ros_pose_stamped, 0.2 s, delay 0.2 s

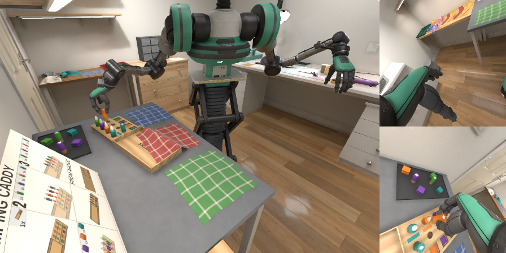R 117 -602 143, -4 1 -100, -25 -97 0, 13, tips 15 30 124, 24 58 125, 6 60 125, -10 43 56, -22 42 51. L 240 503 222, 0 0 -100, -94 34 0, 96, tips 15 12 123, 21 -106 124, 4 -106 125, -13 -107 122, -28 -104 102. Base. Camera 940 -320 512, -84 14 -52, 18 98 -2
right_pose: {position: {x: 0.1172, y: -0.6024, z: 0.1425}, orientation: {x: -0.992, y: 0.127, z: 0.019, w: 0.004}}
right_gripper: {position: 0.0134}
right_thumb: {thumb_x: 0.0151, thumb_y: 0.0304, thumb_z: 0.1242}
right_index: {index_x: 0.0240, index_y: 0.0577, index_z: 0.1250}
right_middle: {middle_x: 0.0058, middle_y: 0.0599, middle_z: 0.1254}
right_ring: {ring_x: -0.0101, ring_y: 0.0431, ring_z: 0.0558}
right_little: {little_x: -0.0218, little_y: 0.0416, little_z: 0.0509}
left_pose: {position: {x: 0.2399, y: 0.5026, z: 0.2219}, orientation: {x: 0.576, y: -0.817, z: -0.001, w: 0.001}}
left_gripper: {position: 0.0960}
left_thumb: {thumb_x: 0.0150, thumb_y: 0.0120, thumb_z: 0.1231}
left_index: {index_x: 0.0211, index_y: -0.1057, index_z: 0.1242}
left_middle: {middle_x: 0.0040, middle_y: -0.1062, middle_z: 0.1253}
left_ring: {ring_x: -0.0125, ring_y: -0.1069, ring_z: 0.1215}
left_little: {little_x: -0.0281, little_y: -0.1044, little_z: 0.1022}
base: {forward: 0.0000, left: 0.0000, turn_left: 0.000}

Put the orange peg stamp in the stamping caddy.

right_pose: {position: {x: 0.0851, y: -0.5685, z: 0.1008}, orientation: {x: -0.988, y: 0.151, z: 0.028, w: 0.011}}
right_gripper: {position: 0.0003}
right_thumb: {thumb_x: 0.0162, thumb_y: 0.0466, thumb_z: 0.1193}
right_index: {index_x: 0.0224, index_y: 0.0506, index_z: 0.1223}
right_middle: {middle_x: 0.0056, middle_y: 0.0510, middle_z: 0.1215}
right_ring: {ring_x: -0.0102, ring_y: 0.0434, ring_z: 0.0556}
right_little: {little_x: -0.0211, little_y: 0.0409, little_z: 0.0517}
left_pose: {position: {x: 0.2400, y: 0.5026, z: 0.2213}, orientation: {x: 0.576, y: -0.817, z: 0.000, w: 0.001}}
